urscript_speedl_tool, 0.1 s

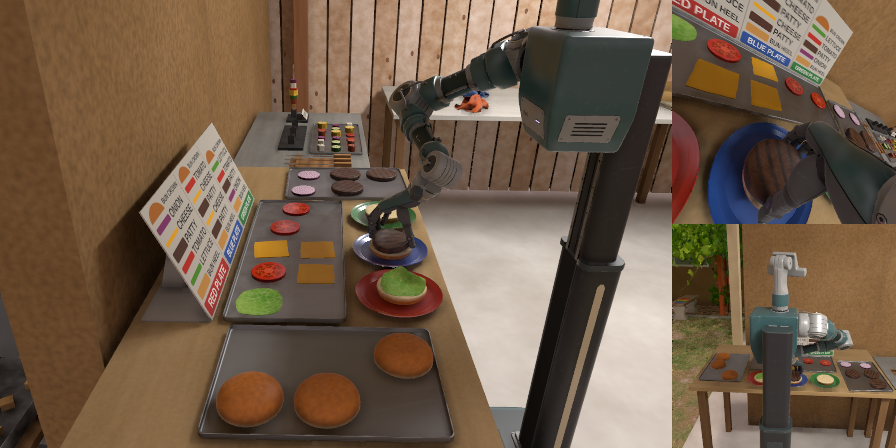R 146 596 1164, -1 100 1, -87 -1 49, 91, tips 16 -12 123, 21 94 125, 4 95 125, -13 91 122, -28 90 109. Base. Camera 639, 1 43 90, 100 -2 0

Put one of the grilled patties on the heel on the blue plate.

speedl(in_tool([0.001, 0.001, -0.011, 0.00, 0.00, 0.00]), a=5)
rq_move(27)
set_thumb([-0.003, -0.073, -0.025])
set_index([0.002, 0.093, -0.014])
set_middle([-0.001, 0.071, -0.011])
set_ring([0.000, 0.081, -0.005])
set_little([0.000, 0.051, -0.025])
set_base([0.000, 0.000, 0.00])
